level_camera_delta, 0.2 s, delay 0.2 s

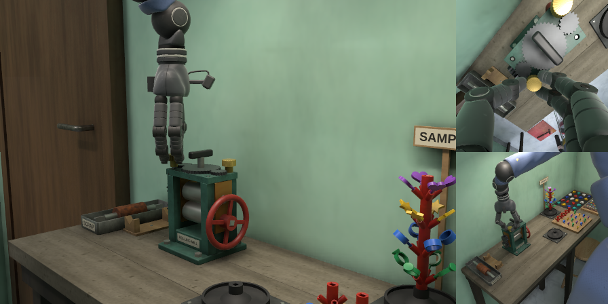R -112 154 993, 0 100 -4, -10 -4 -99, 15, tips 0 -19 176, 15 19 178, -15 17 178. Camera 1172, 0 15 99, 100 1 0

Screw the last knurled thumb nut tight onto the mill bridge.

R503501499500593502485t500513495i500490497m500489496
